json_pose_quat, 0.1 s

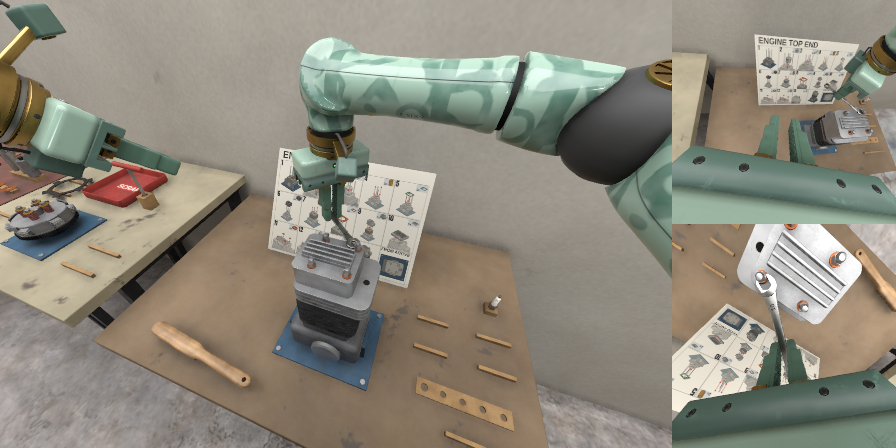R 536 9 285, 2 1 -100, -45 89 0, 10. L 492 237 405, 59 -40 -70, -57 -82 0, 15. Base. Head 0 41. Camera 181 1 568, 75 0 -66, 0 -100 0
{"right": {"position": [0.536, 0.009, 0.285], "rotation": [0.008, -0.229, 0.973, 0.001], "gripper": 0.010}, "left": {"position": [0.492, 0.237, 0.405], "rotation": [0.115, 0.882, -0.273, 0.367], "gripper": 0.015}, "base": [0.000, 0.000, 0.000], "head": [0.001, 0.722]}

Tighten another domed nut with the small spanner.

{"right": {"position": [0.539, 0.001, 0.284], "rotation": [0.007, -0.200, 0.980, -0.004], "gripper": 0.000}, "left": {"position": [0.492, 0.236, 0.405]}, "base": [0.000, 0.000, -0.001]}
